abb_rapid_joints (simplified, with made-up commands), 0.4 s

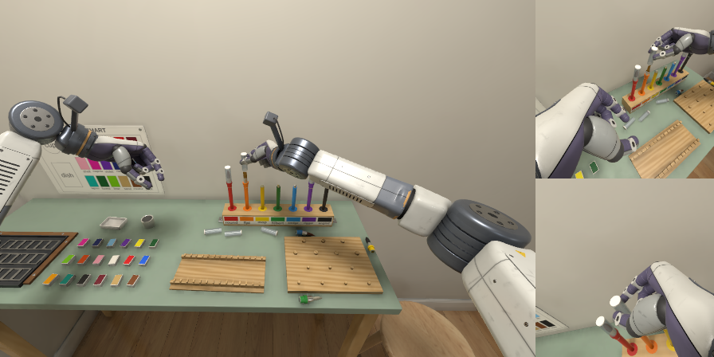R joints 81 20 -77 81 40 -42 115, 728 72 242, 27 82 -50, 95 -31 0, 5, tips 15 33 124, 16 60 125, 7 45 63, -10 43 56, -22 42 51. L joints 62 50 -26 83 94 -89 21, 585 279 262, -26 -56 -78, -95 31 8, 13, tips 15 -27 124, 15 -66 126, 6 -43 74, -10 -40 66, -21 -39 60. Torso joints 626. Base. Camera 139 1 558, 84 1 -55, 1 -100 0
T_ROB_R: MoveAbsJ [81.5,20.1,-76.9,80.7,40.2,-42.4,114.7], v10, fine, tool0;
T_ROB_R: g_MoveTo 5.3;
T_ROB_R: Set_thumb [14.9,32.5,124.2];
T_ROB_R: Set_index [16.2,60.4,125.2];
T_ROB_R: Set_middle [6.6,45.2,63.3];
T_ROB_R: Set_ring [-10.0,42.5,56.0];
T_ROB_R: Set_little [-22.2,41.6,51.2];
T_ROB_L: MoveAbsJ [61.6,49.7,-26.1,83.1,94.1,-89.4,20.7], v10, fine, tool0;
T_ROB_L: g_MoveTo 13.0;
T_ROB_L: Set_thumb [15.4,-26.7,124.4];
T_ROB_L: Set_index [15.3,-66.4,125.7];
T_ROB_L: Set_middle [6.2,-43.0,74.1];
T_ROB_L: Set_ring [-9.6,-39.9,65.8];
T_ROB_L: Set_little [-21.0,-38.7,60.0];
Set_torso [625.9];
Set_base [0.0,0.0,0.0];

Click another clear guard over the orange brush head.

T_ROB_R: MoveAbsJ [81.3,20.0,-77.0,80.3,40.6,-42.4,114.4], v10, fine, tool0;
T_ROB_R: g_MoveTo 0.0;
T_ROB_R: Set_thumb [14.9,36.8,123.2];
T_ROB_R: Set_index [16.3,56.2,123.5];
T_ROB_R: Set_middle [6.6,44.2,65.8];
T_ROB_R: Set_ring [-10.0,42.0,58.5];
T_ROB_R: Set_little [-21.2,40.6,52.7];
T_ROB_L: g_MoveTo 13.1;
T_ROB_L: Set_thumb [15.4,-26.1,124.4];
T_ROB_L: Set_index [15.2,-66.1,125.7];
T_ROB_L: Set_middle [6.1,-43.2,74.3];
T_ROB_L: Set_ring [-9.7,-39.9,65.7];
T_ROB_L: Set_little [-20.8,-38.6,60.0];
Set_base [0.2,0.0,0.0];
